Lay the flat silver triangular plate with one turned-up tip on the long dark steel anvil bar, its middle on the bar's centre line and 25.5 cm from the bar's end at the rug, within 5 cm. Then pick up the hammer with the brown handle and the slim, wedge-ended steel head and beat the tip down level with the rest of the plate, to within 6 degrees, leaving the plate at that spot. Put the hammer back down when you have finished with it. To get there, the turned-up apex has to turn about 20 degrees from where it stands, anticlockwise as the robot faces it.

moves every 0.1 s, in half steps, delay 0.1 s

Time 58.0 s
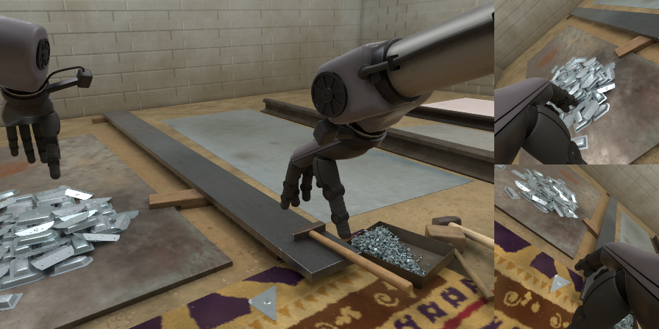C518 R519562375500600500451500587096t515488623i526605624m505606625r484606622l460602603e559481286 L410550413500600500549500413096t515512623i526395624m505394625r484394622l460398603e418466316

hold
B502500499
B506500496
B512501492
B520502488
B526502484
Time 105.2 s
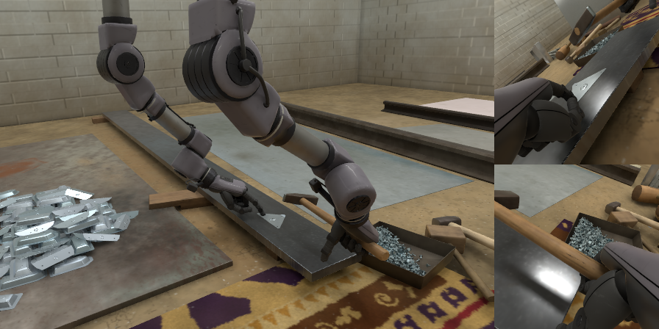C518 R541617440460590519579523557015t515508624i521539566m505537565r489535561l474534558e488512394 L490625506525597495403525500000t532422594i526390621m505460564r489462559l473464554e421513491

R445494528510512537500
R446492526509512536500
R445490528508514538500i500502498m500503499r500503498l500502497
R446490526506512537500i500502497m500504499r500503497
R448488527506512537500m500504500l500501496
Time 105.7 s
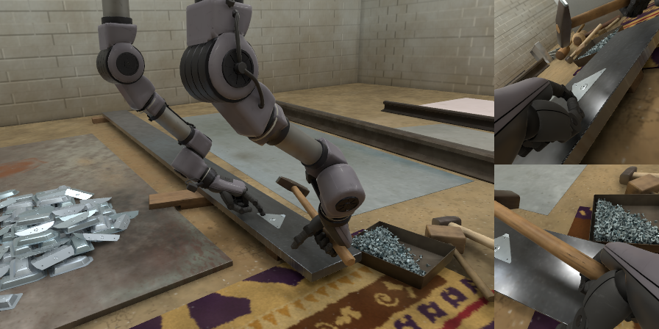C518 R526615448437572529574545549016t515508624i521540567m505538565r489535561l474533557e486512398 L490625506525597495403525500000t532422594i526390621m505460564r489462559l473464554e421513491

R447486525506512537500i500501495m500504500 Li498518504
R447484525504512536500i500500494
R447482525504510536500
R449480526503510538500
R450478524502508537500 Li498517504
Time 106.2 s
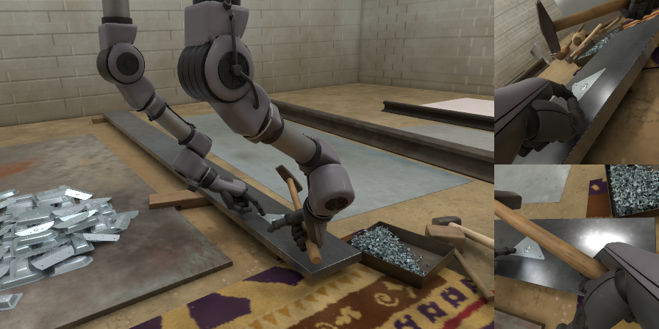C518 R511610455419545538559570542016t515508624i521540566m505539566r489535560l474533556e485513401 L490625506525597495403525500000t532422594i526390621m505460564r489462559l473464554e421513491

R450476524502508537500
R450476524500508536500
R452474523500508536500
R452472523500506536500
R455472522498504535500 Li498518505
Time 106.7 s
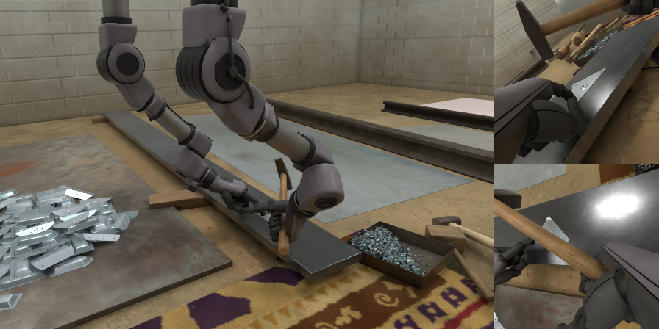C518 R499603461412518543535587535016t515508624i521540566m505539566r489535560l474533556e484513404 L490625506524597495403524500000t532422594i526390621m505460564r489462559l473464554e421513491

R455470522498504535500
R462474517499504529500
Li498518505
R493496501 L489514499
L489514499
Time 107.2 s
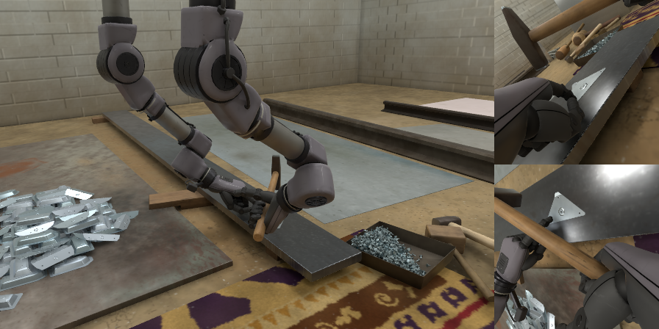C518 R492597465411501545517594531016t515508624i521540566m505539566r489535560l474533556e483513407 L490625506524597495403524501000t532422594i527389621m505460564r489462559l473464554e421513491

hold
R497498501506500496500
hold
R497504505509514496500
R495516511511530496500
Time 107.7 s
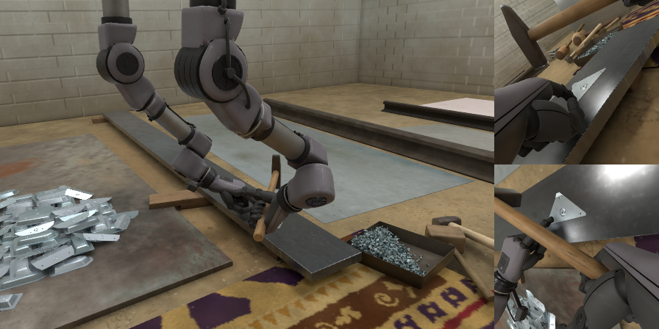C518 R492597465411501546518593532017t515508624i521540566m505539566r489535560l474533556e482513406 L490625506524597495403524500000t532422594i526390621m505460564r489462559l473464554e421513491

R484550496479526505500
R472588479442512517500
R477572484447504516500
R499492506507500495500
R519426516557500475500i500505502m500501495r500504500l499503499
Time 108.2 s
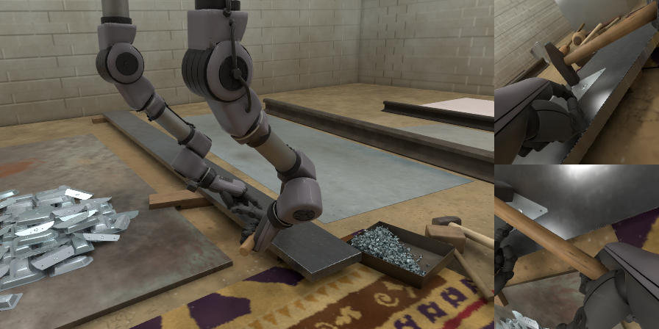C518 R489610465418508557514599506015t515508624i521537563m505540567r489535559l474533556e484513410 L490625506524597495403524500000t532422594i526390621m505460564r489462559l473464554e421513491

R519426512557500477500i500505502m500500493r500504501l499503500
R509462505530500489500i500505502r500505501l499504501 L489516495
Ri500504499m500501493
R499498502i500501496l499503499
Ri500500494m500502497r500503497l500502497
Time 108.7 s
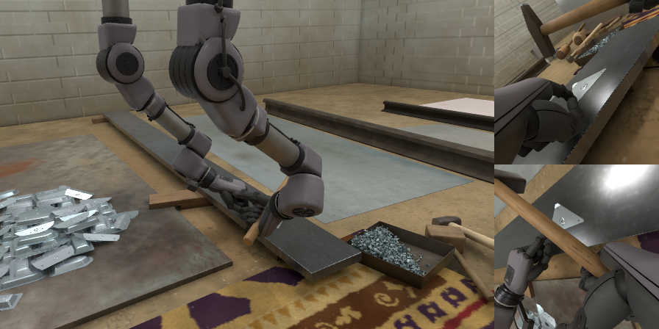C518 R492599467419499558523591534019t515508624i522545567m505539562r489537561l474535559e482512404 L489625506524597496403524500000t532422594i526390621m505460564r489462559l473464554e421513491

R494496495504490502500
R489494490504476506500
R483520485482478513500
R478554482456490520500
R473576477439498523500
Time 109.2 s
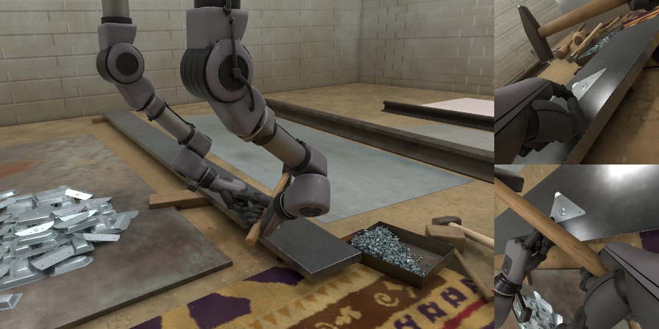C518 R489604464413497549508597522018t515508624i522544565m505539561r489537560l474534557e488513411 L490625506524597496403525500000t532422594i526391622m505460564r489462559l473464554e421513491

R482550486461500511500
R502492501506500492500i500498498m500502505r500501498l500501496
R512444506546500481500i500499497m500504504r500502497l500501494
R515428510558500478500i500498496m500504503l500501494 L488516494i498516504
R513448514542500483500i500499496m500505502l500501495
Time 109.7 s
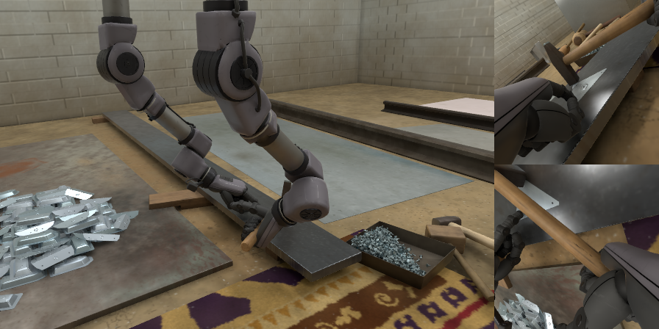C518 R489602464412497548511596526018t515508624i522541564m505540565r489536559l474533556e486513408 L489625506525597495403525500000t532422594i526390622m505460564r489462559l473464554e421513491

Rm500503501
Ri500501498m500501499r500503499l499502498
hold
Li499515504
R496500498499498493500
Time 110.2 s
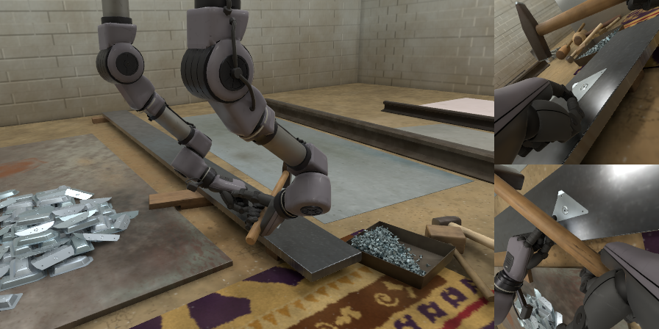C518 R490598466412495548515592537019t515508624i522541563m505543566r489536559l474533556e485513407 L490625506524597495403524500000t532422594i526391622m505460564r489462559l473464554e421513491

R493508496489496490500 L488514496
R484534492469496500500i500501502m500495497r500503499l499503500
R475562483449498512500i500502502l499504501
R474576480439500518500i500503502m500495497r500504500l499504501
R486544488i500502499m500497497 Li499515504
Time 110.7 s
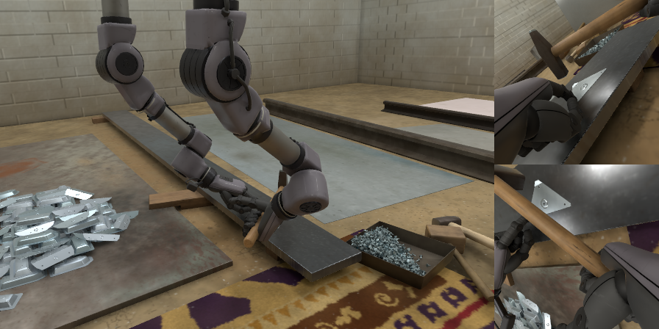C518 R487607463411504546509599510017t515508624i522542566m505538564r489536560l474534558e489513416 L489625506524597496403524500000t532422594i526390621m505460564r489462559l473464554e421513491

R504484502513498491500i500502497m500500498l500502497
R516442508548500480500i500500494m500504500r500503498l500500494 Li499514504
R519428512558500478500i500498497m500505502r500501497l500501495
R513448514544500484500i500497496r500501495l500501494
R505478507i500497496m500504502r500502495
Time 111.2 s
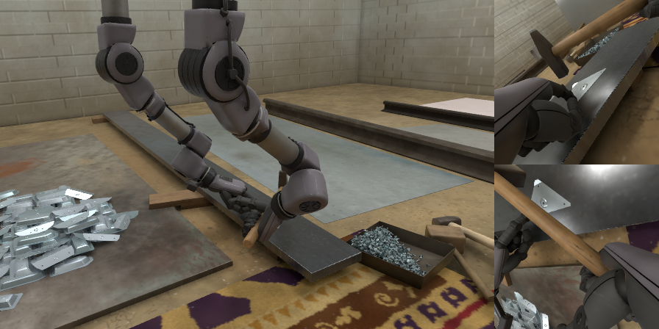C518 R490599466411502545518593532018t515508624i522542564m505540564r489536559l474534556e482513408 L489625506524597496403524500000t532422594i526390621m505460564r489462559l473464554e421513491

Rr500502496
R498498499503502499500l500502497
Ri500501499m500499498r500503499l499503499
hold
hold
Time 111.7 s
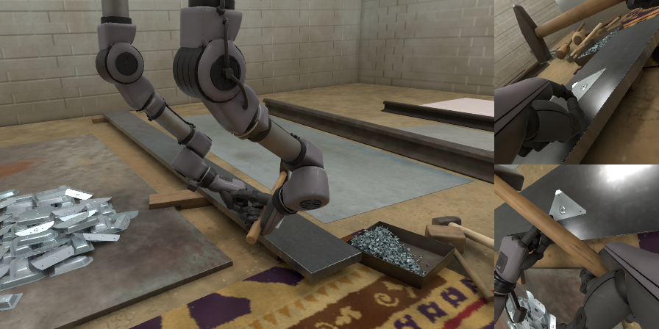C518 R490599466411501546518593533018t515508624i522541563m505542565r489536559l474533556e482513407 L489625506524597496403524500000t532422594i526390621m505460564r489462559l473464554e421513491

hold
R496500498
R495500497
hold
hold
hold
